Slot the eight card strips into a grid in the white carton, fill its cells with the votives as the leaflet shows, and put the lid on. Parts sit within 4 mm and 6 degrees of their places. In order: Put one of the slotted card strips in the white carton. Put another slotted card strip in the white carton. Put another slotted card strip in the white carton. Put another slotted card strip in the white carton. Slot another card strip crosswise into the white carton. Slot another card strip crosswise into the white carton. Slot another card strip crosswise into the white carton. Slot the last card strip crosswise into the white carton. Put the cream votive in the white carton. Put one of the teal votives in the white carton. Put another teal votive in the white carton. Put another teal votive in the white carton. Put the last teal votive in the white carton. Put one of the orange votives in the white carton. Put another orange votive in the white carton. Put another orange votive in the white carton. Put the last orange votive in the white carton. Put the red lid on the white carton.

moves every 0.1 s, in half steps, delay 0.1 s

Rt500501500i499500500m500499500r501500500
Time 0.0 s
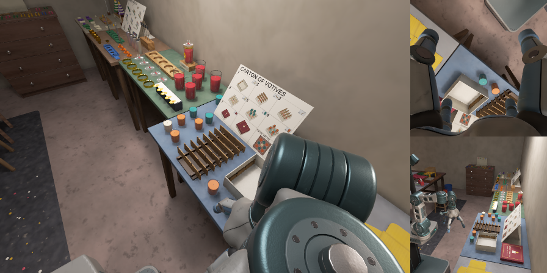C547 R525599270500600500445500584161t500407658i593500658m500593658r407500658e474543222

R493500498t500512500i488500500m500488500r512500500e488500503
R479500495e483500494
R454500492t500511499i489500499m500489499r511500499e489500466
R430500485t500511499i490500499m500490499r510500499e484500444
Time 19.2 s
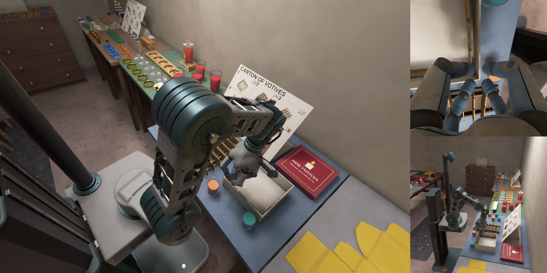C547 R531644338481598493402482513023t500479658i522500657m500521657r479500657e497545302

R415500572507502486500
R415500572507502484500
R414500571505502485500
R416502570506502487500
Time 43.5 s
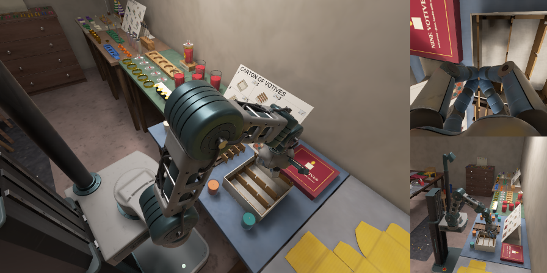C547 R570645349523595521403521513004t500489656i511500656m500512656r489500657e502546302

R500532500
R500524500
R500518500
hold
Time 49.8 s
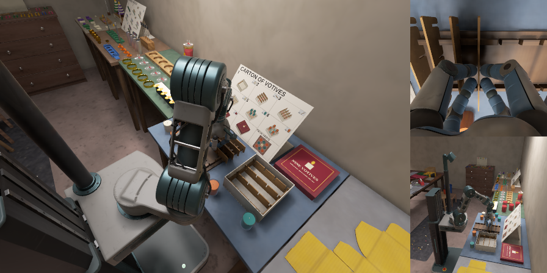C547 R517657385500600500401500514014t500484658i516500658m500517658r483500658e500548331

Ri497500500m500495500r506500500
Rt500503499i497500499m500498499r502500499
Rt500508496i489500494m500490495r509500495
Rt500513492i480500488m500482489r518500489
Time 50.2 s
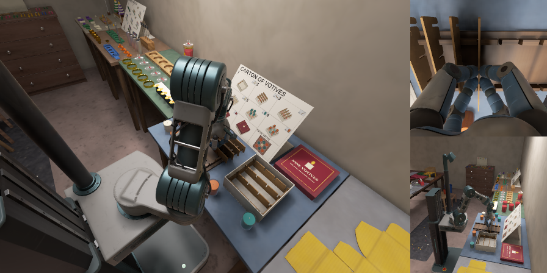C547 R517657385500600500401500514008t500488659i514500659m500514658r487500658e500548331

Rt500516490i476500485m500477486r522500486
R500498500m500479487
R500488500
R500474500
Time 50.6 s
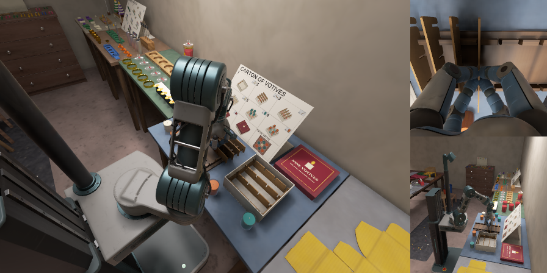C547 R517657385500600500401500514004t500489657i512500657m500512657r489500657e500548331

R500456500
R502442499500502500500
R505434496500504500500
R509436490500508500500
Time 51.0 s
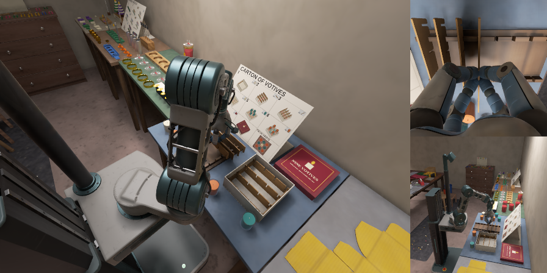C547 R517647385500600500401500515004t500489657i512500657m500512657r489500657e498546326

R520456479500520500500
R530480467498530501500
R536494460498534501500
R538498459500536500500
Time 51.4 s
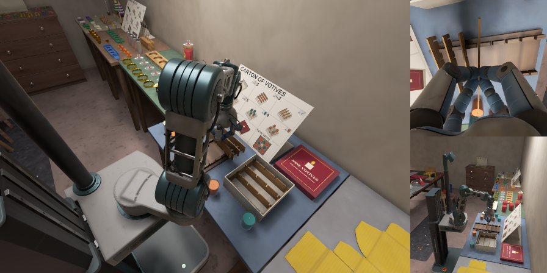C547 R522639380500600500405500530004t500489657i512500657m500512657r489500657e497544320

R536500460500536500500
R538500459500536500500
R538500459498536501500
R538500459497536499500
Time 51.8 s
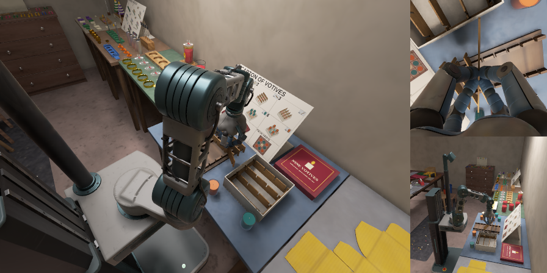C547 R530639371500600500416500554004t500489657i512500657m500512657r489500657e497544314

R536500460499536498500
R538500459500536500500
R538500459500536500500
R538500459500536500500
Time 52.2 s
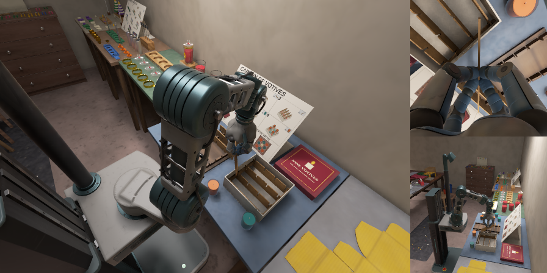C547 R538639362500600500434500575004t500489657i512500657m500512657r489500657e497544311

R536500460499536498500
R538500459499536498500
R538500459500536500500
R538500459500536500500
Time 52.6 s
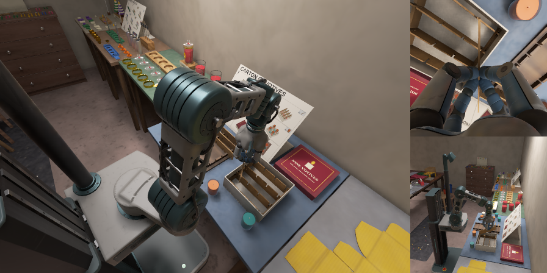C547 R545639353500600500456500590004t500489657i512500657m500512657r489500657e498544308

R538500459500536500500
R536500460500536500500
R538500459499536498500
R538500459499536498500
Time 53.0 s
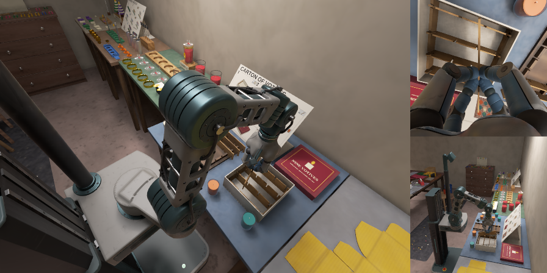C547 R553639345500600500481500598004t500489657i512500657m500512657r489500657e500544306

R538500459500536500500e516508487
R536502460500534500500i477499486m501480488r520499488
R529504465500524500500i477499486m501480488r520499488
R522506479500514500500i477499486m501480488r520499488
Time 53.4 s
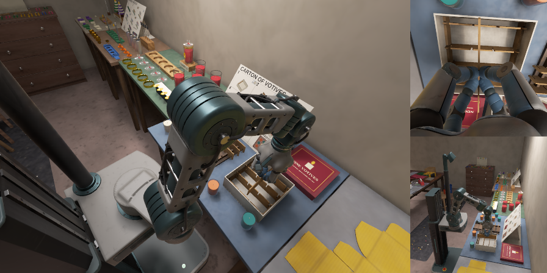C547 R561639336500600500507500600004t500489657i512500657m500512657r489500657e502545304

R511504489i477499486m501480488r520499488
Ri477499486m501480487r520499488
R500500500499500498500i477499486m501480487r520499488
Ri477499486m502480488r520499488
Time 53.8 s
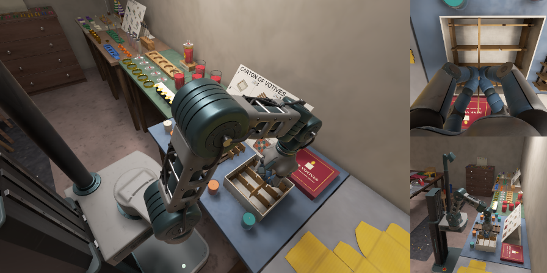C547 R563640333500600500511500599004t500489657i512500657m500512657r489500657e504546303

Ri477499486m502480488r520499488
Ri477499486m502480488r520499488
R500508500499498503500i477499486m502480488r520499488
R499520498498498505500i477499486m502480488r520499488
R501532497i477499486m502480488r520499488
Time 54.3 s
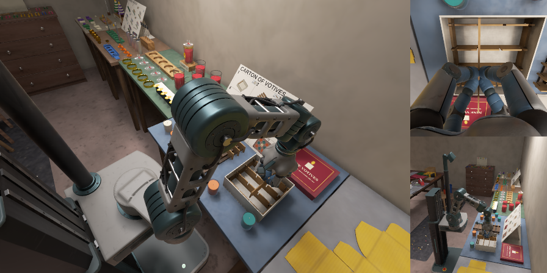C547 R563640333500600499510501599004t500489657i512500657m500512657r489500657e504546304

R502540499i477499486m502480488r520499488
R500538500i477499486m502480488r520499488
R500532500i477499486m502480488r520499488
R500528500i477499486m502480488r520499488
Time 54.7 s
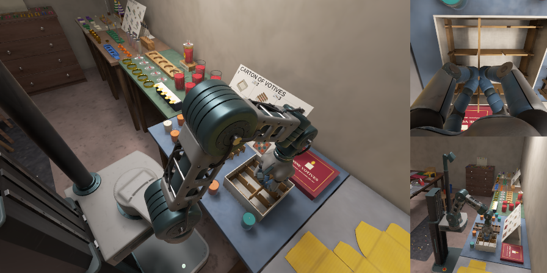C547 R563648333498600499510502600004t500489657i512500657m500512657r489500657e508547305

R500528500i477499486m502480488r520499488
R500530500i477499486m502480488r520499488
R500530500i477499486m502480488r520499488
R500526500i477499486m502480488r520499488
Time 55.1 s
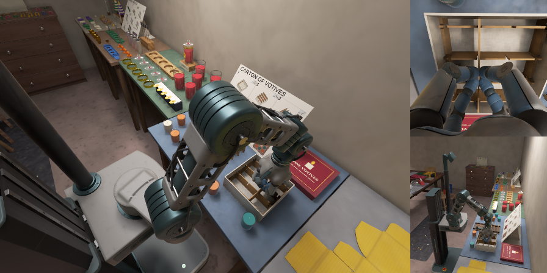C547 R563654333498600499510502600004t500489657i512500657m500512657r489500657e511549307

R498520501i477499485m502480487r520499488
R498512501i477499485m502480487r520499488
R500504500t501514492i477499486m502480488r520499488
Rt501514492i477499486m502480488r520499488
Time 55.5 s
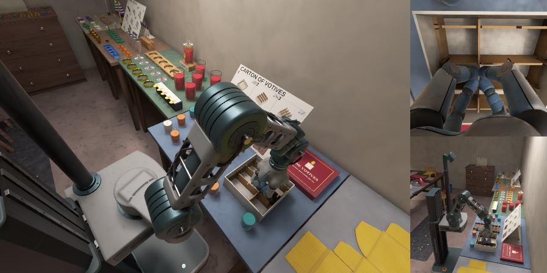C547 R563659333498600499510502600004t500489657i512500657m500512657r489500657e513550308

Ri477499486m502480488r520498488
R500498500t500511494i482499490m502485491r515499491
R500496500t500504498i494500497m501495497r505500497
R500496500t500499500i501500500m500501500r499500500
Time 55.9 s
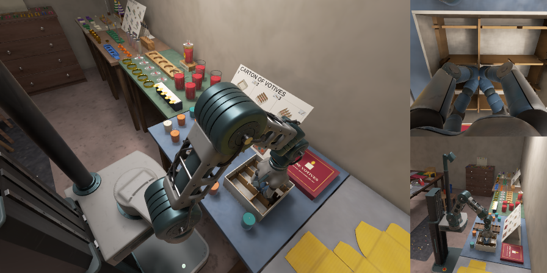C547 R563659333498600499510502600004t500489657i512500657m500512657r489500657e513550308

R500494500t500497500i503500500m500503500r497500500
R500492500t500495500i505500500m500505500r495500500
R500490500t500491499i508500499m500508500r492500500
R500488500m500508500r493500500
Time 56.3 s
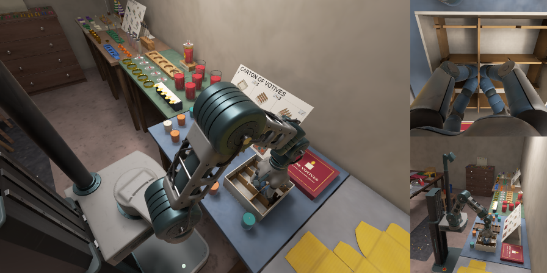C547 R563658333498600499510501600011t500485658i515500658m500515657r485500657e512550308

R500482500t500497500i503500500m500503500r497500500
R500472500
R497452503500496500500
R493440509500492500500
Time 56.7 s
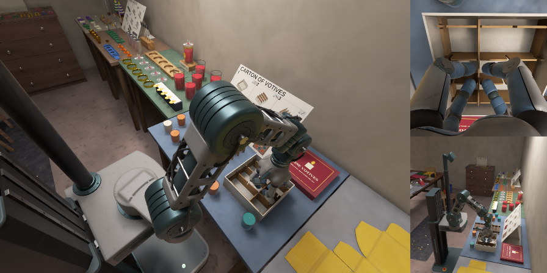C547 R563654333498600499510501600023t500479657i521500657m500521657r479500657e510548307

R484452524501480502500
R476474537501470502500
R472490543500464500500
R469498542500464500500
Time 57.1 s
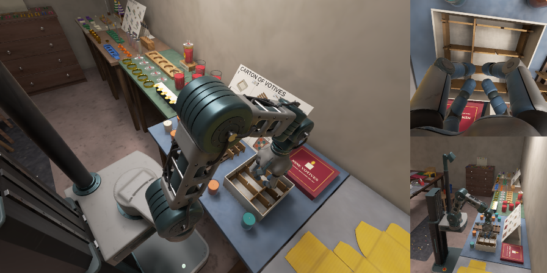C547 R560644338498600499496501600023t500479657i521500658m500521657r480500657e505546306

R468500545500462500500
R469500547501462502500
R468500545503462501500
R468500545502462499500
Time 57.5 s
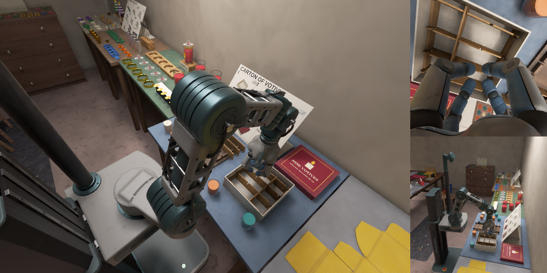C547 R553644347498600499469501595023t500479657i521500658m500521657r480500657e503545309

R470500544500464500500
R468500545500464500500
R470500544500462500500
R467500543502462499500
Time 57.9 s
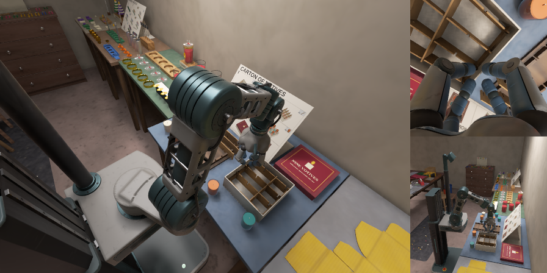C547 R547644357499600499444501583023t500479657i521500658m500521657r480500657e502545313

R468500545503462501500
R468500545501462502500
R470500544500462500500
R468500545502462499500
